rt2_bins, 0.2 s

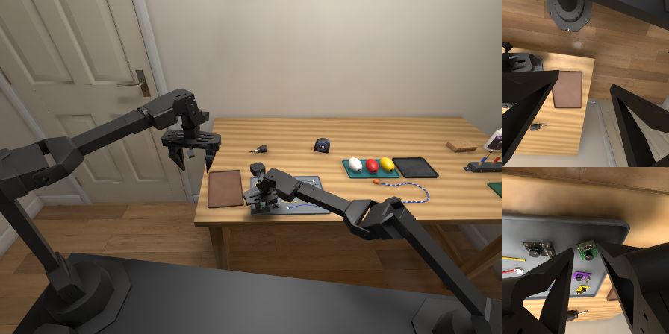R 444 33 19, 24 13 -96, -46 89 0, 30. L 355 225 267, -6 2 -100, -1 100 2, 66. Camera -124 10 714, 74 9 -66, 12 -99 0

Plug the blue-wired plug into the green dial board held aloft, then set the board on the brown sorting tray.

0 128 128 127 128 128 129 139 128 128 128 128 128 128 0
